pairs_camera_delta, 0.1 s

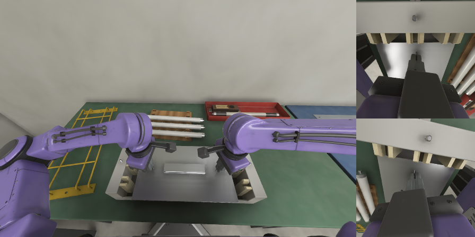R 153 175 430, 0 69 72, 32 69 -65, 3. L -107 170 435, 0 69 72, 21 -70 68, 3. Base. Head 0 46. Camera 490, 0 -70 -72

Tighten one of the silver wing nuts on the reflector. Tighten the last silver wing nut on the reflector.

R: position x=+0 y=+1 z=+0 rotation rx=-0.5 ry=+0.0 rz=+0.0 grip=+40 | L: position x=+0 y=+1 z=+0 grip=+40 | base forward=+0 left=+0 turn_left=+0.0 | head pan=-0.1 tilt=+0.0
